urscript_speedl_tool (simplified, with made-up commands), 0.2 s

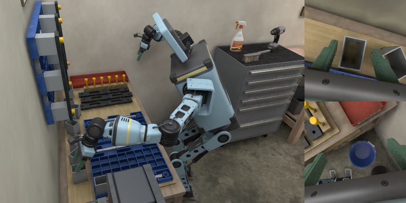R -66 743 1721, -38 93 0, 0 0 100, 110. L -297 852 741, -46 87 -19, -38 0 93, 62. Base. Camera 974, 3 56 83, 100 -5 0

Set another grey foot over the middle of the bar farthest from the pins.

right: speedl(in_tool([0.000, 0.000, 0.000, 0.00, 0.00, 0.00]), a=5)
right: rq_move(0)
left: speedl(in_tool([-0.047, -0.003, 0.076, 0.00, 0.00, 0.00]), a=5)
left: rq_move(112)
set_base([0.000, 0.000, 0.00])
